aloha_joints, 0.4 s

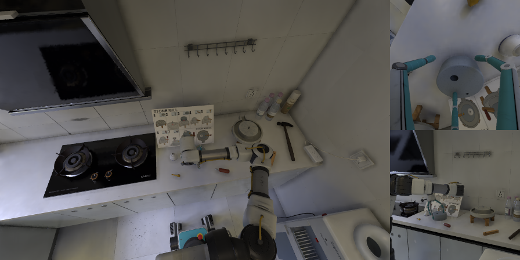R joints 82 34 -90 120 70 -98 69, 527 -93 45, 13 -16 -98, 96 28 8, 125, tips 0 -64 199, 55 32 199, -69 40 196. Torso joints 311. Base. Camera 98 -19 1026, 56 -10 -82, -18 -98 0
[1.431, 0.598, -1.566, 2.098, 1.226, -1.712, 1.212, 0.72, 0.000, -0.064, 0.199, 0.055, 0.032, 0.199, -0.069, 0.040, 0.196, 0.311, 0.000, 0.000, 0.000]

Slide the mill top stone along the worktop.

[1.425, 0.616, -1.525, 2.065, 1.333, -1.681, 1.148, 0.51, 0.000, -0.066, 0.199, 0.057, 0.033, 0.199, -0.020, 0.014, 0.197, 0.310, 0.000, 0.000, 0.000]
